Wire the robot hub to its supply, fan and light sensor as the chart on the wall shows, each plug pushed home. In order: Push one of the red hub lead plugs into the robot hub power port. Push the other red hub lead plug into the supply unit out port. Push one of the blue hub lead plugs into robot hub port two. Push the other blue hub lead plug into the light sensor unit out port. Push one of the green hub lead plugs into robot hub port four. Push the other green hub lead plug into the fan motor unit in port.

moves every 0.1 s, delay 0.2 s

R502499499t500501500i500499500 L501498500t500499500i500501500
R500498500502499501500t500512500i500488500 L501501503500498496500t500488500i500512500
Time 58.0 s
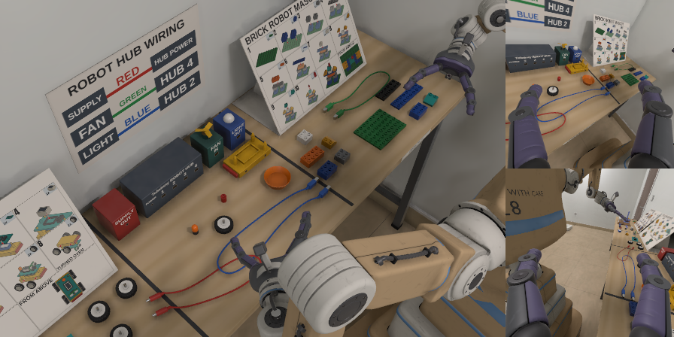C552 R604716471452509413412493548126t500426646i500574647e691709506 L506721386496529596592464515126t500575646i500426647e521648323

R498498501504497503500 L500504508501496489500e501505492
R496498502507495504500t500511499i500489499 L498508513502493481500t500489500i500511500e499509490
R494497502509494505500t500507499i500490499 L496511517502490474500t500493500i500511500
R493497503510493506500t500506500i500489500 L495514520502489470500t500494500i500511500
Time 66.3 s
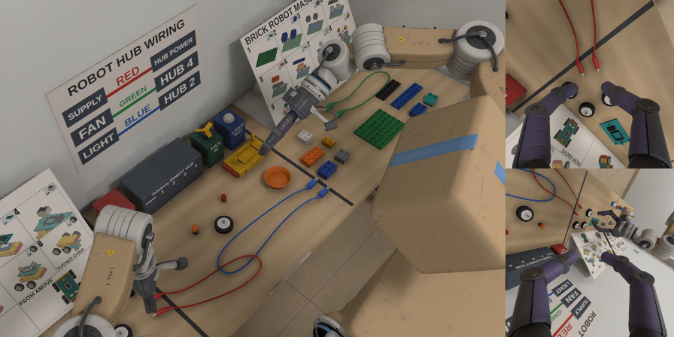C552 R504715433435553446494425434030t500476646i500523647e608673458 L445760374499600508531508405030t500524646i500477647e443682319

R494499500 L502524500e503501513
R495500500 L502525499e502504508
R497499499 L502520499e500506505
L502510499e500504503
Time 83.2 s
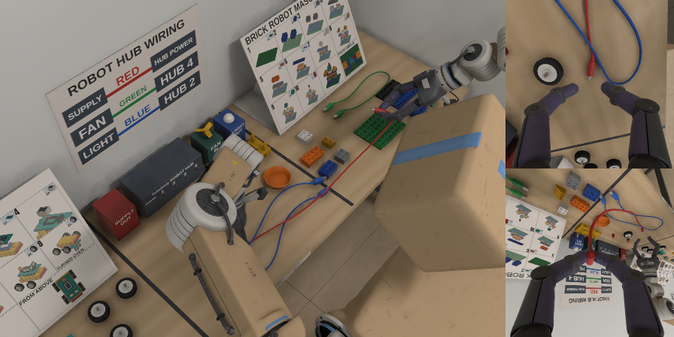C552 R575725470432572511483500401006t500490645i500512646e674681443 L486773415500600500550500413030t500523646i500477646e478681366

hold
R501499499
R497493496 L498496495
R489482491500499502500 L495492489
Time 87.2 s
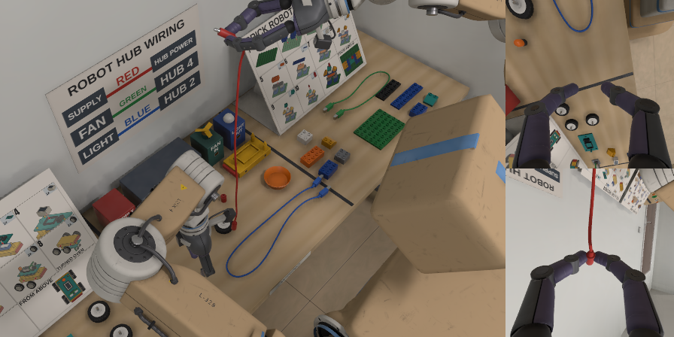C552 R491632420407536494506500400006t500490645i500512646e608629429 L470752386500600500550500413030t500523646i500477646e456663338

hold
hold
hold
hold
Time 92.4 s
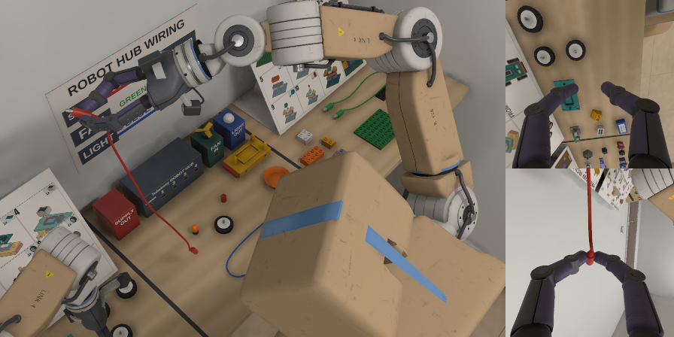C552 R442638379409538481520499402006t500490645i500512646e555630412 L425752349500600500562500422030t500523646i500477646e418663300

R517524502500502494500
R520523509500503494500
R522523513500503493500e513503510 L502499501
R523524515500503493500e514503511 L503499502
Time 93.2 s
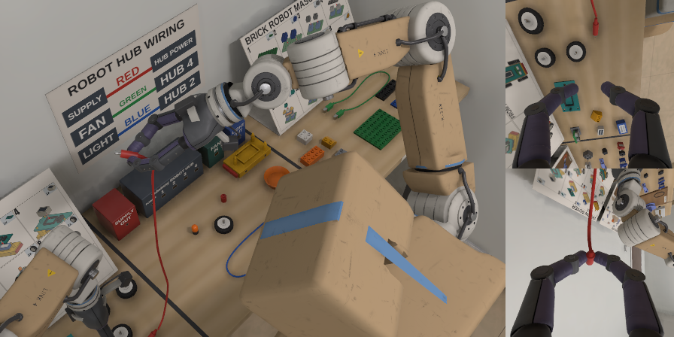C552 R457662384416553488512496401006t500489645i500512646e565632420 L426752351500600500562500421030t500523646i500477646e419663302

R535541523501506488500 L519504519500503500500
R536542523501506488500 L520505519501503500500
R536542523501506488500e515508510 L519505519501503500500
R535542523501507488500 L519504519500503500500
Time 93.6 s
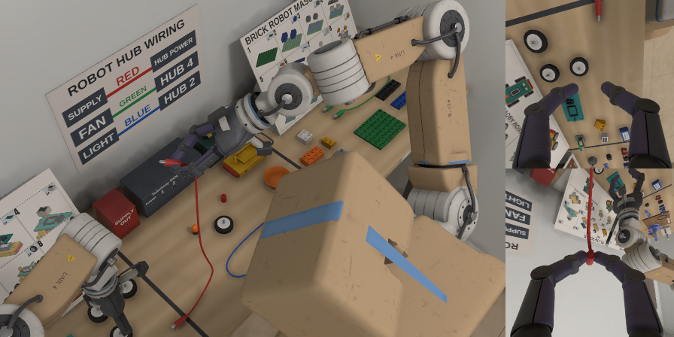C552 R471679394425566495503495400006t500489645i500512646e572636426 L433754359500600499559499419030t500523646i500477646e423665311

R536542523501507487500 L520504519500503500500
R535542523501507488500 L519504519501503500500
R534541522501507488500 L518505518501503500500
R533540520502507489500 L518505517501503500500
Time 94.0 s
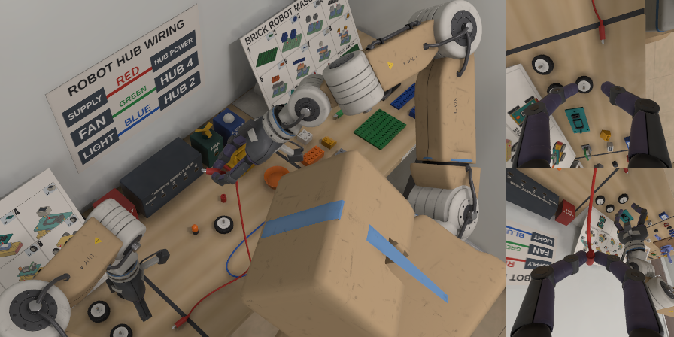C552 R486698404437577502492496400006t500489645i500512646e579641430 L442756367500600499555499417030t500523646i500477646e429667320

R528533517502506491500e505508506 L515503514
R521524513501504493500e504506504 L511502511501502500500
R512513506501502495500e501504502 L506501505
Le505498503
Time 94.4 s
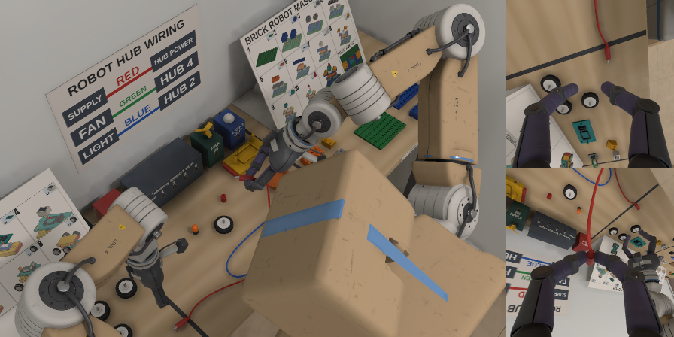C552 R500714413448585508483499401006t500489645i500512646e582645433 L448759374500600500552500415030t500523646i500477646e434669326

hold
hold
hold
hold
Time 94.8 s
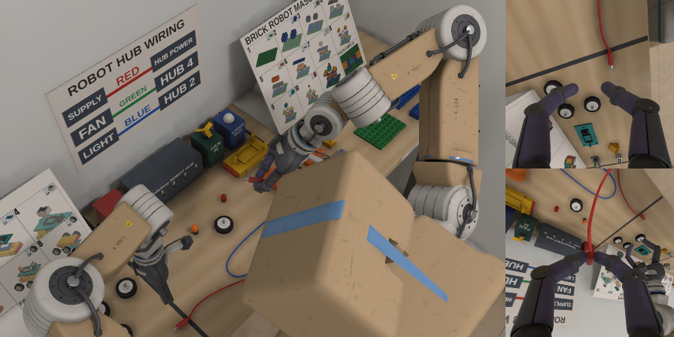C552 R501716414451587509482500402006t500489645i500512646e582645433 L449759375500600500551500414030t500523646i500477646e435669326

R499498498
L499499498
hold
hold
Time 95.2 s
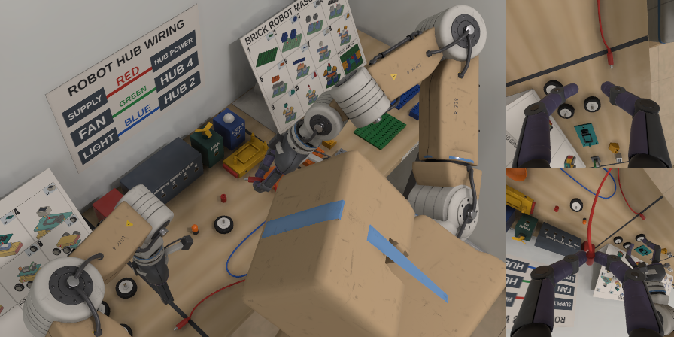C552 R501716414451587509482500402006t500489645i500512646e582645433 L449759375500600500551500414030t500523646i500477646e435669326

hold
R493497496500500501500 L505506493500497500500
R486496494500499502500 L510514488500495500500
R480495492500497503500 L513522483500492500500
R477494492500497504500 L515526481500490500500e492524499
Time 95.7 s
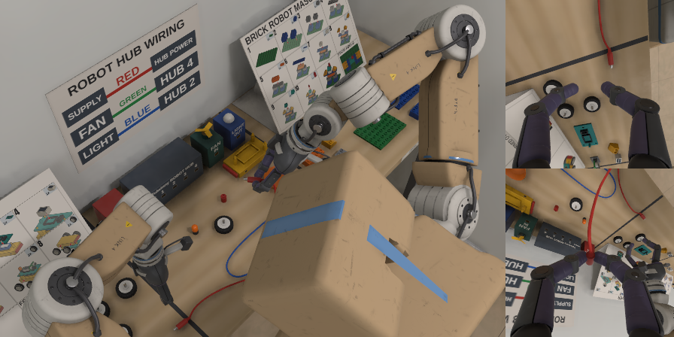C552 R499716413450586509482500402006t500489645i500512646e579644433 L450761374500600500554500416030t500523646i500477646e434671326

R479494493500497504500 L516524483500491500500e489541498
R483495494500498503500 L513518486500494500500e490553496
R491496496500499502500 L506510491499497500500e496539499
hold
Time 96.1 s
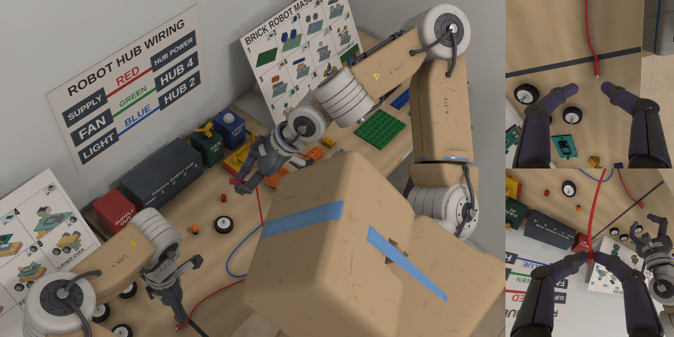C552 R490714411446584507486499401006t500489645i500512646e574644432 L456772367500600500564500423030t500523646i500477646e429687325

R501499498 L501500498500500501500
hold
R500499498
L500499499t500499500
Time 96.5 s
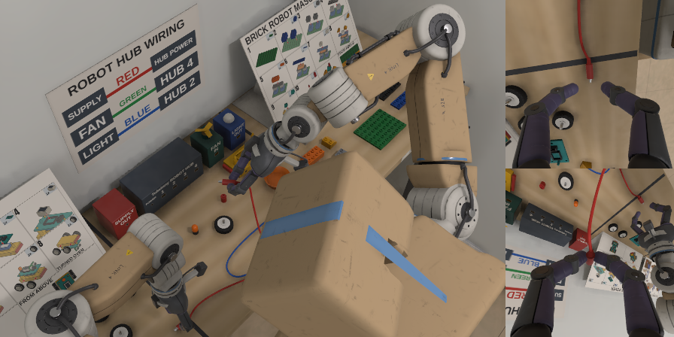C552 R489713410445583506487499401006t500489645i500512646e573644432 L457773366500600500565500424030t500523646i500477646e429691325

L500503499500499500500t500496499i500505499
L500507499501498500500t500499500i500499500
L500511498t500497499i500505499
L500514498t500501501i500499501
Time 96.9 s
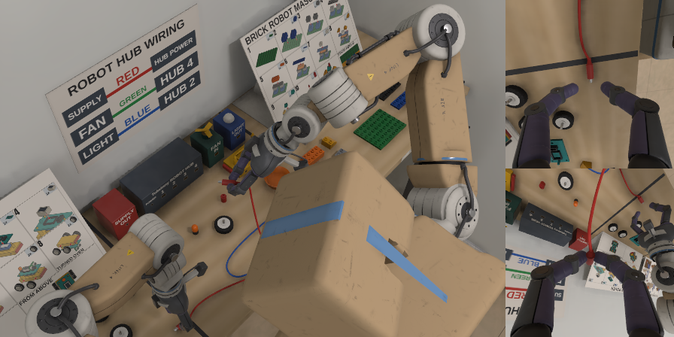C552 R488714410445583506487499401006t500489645i500512646e573644432 L457774366500600500566500425026t500521646i500479646e429692325

L500515499i500500501e502506501
L501514499e503500503
L501512499e502499502
L501510498e501501501
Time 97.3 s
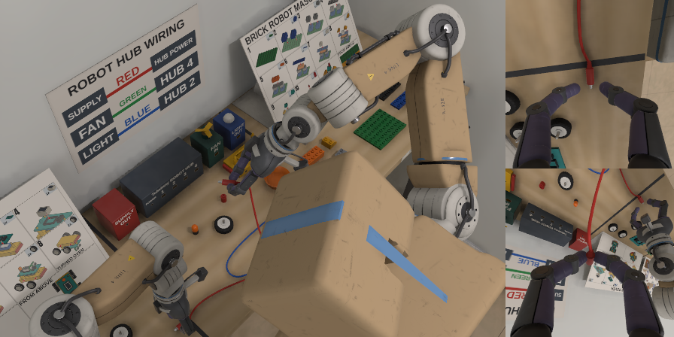C552 R488713410445583506487499401006t500489645i500512646e573644433 L457781366500600500566500425027t500522646i500478647e430694325

L500505498e501501501
hold
hold
hold
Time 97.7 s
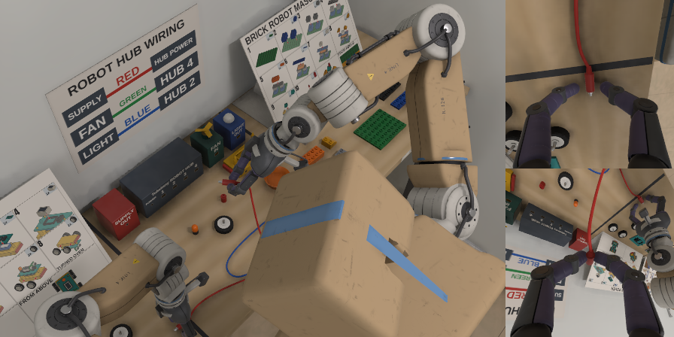C552 R488713410445583506487499401006t500489645i500512646e573644433 L457784366500600500566500425027t500522646i500478647e430694326

Lt500494500i500505500
hold
L500500499500499500500t500494500i500505500
Lt500494500i500505500
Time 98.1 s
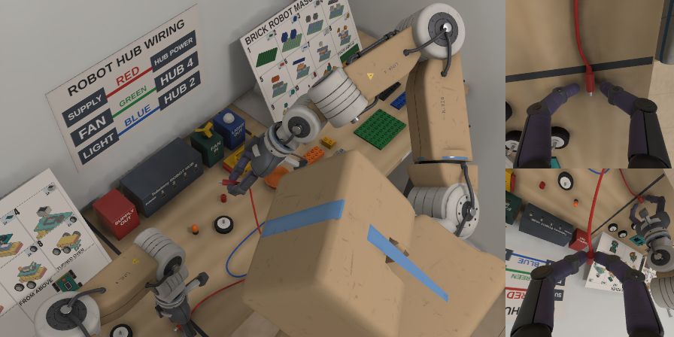C552 R489714410445583506487499401006t500489645i500512646e573644433 L457784366500600500566500425020t500518646i500481647e430694325

Lt500494500i500505500
Lt500494500i500505500
Lt500494500i500506500
Lt500498499i500502499
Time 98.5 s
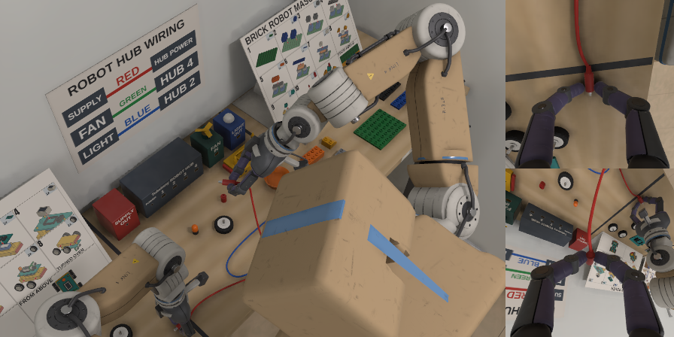C552 R489714410445583506487499401006t500489645i500512646e573644433 L457784366500600500567500426010t500513647i500486647e430694326

L500500499t500495497i500507497
Lt500491495i500513494
Lt500489495i500515493
Lt500490496
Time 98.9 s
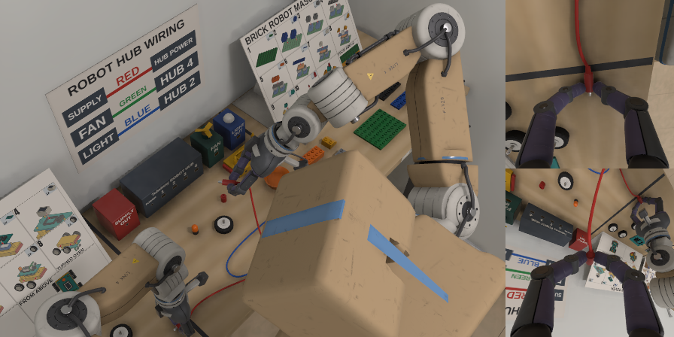C552 R488714410445583506487499401006t500489645i500512646e573644433 L457784366500600500567500426007t500511646i500488646e430694326

Li500514494
hold
hold
R499499498 L499488500501502499500
R497499497 L497476502503505498500
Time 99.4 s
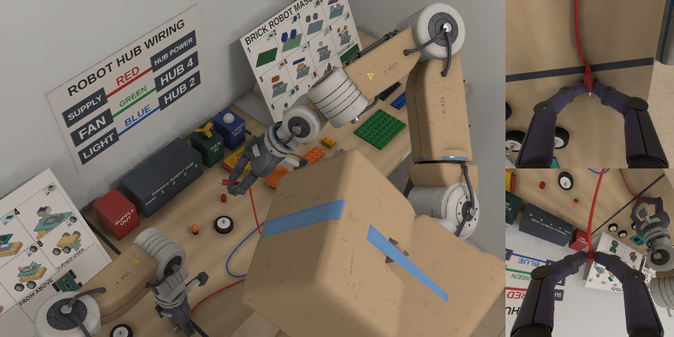C552 R488714410445583506487499401006t500489645i500512646e573644433 L457784366500600500567500426006t500511646i500488646e430694326

R495499496 L493465503504506497500e490469491
R493500496 L491457504505508496500e488463486
R490501496500502501500 L489455502510516493500e478471470
R487502495499504501500 L487456501516524490500e471480455
